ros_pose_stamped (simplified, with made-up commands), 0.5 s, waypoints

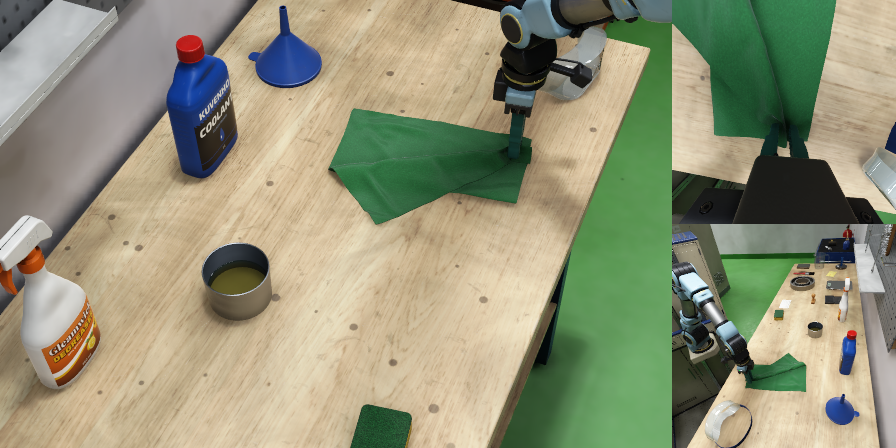R 323 -553 21, 1 0 -100, -59 -81 -1, 14. Camera 929 447 1164, -19 -63 -75, -94 34 -4
pose: {position: {x: 0.3233, y: -0.5531, z: 0.0212}, orientation: {x: -0.951, y: 0.309, z: -0.005, w: 0.002}}
gripper: {position: 0.0138}

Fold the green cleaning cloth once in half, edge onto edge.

pose: {position: {x: 0.3207, y: -0.5574, z: 0.0229}, orientation: {x: -0.951, y: 0.310, z: -0.004, w: 0.003}}
gripper: {position: 0.0178}
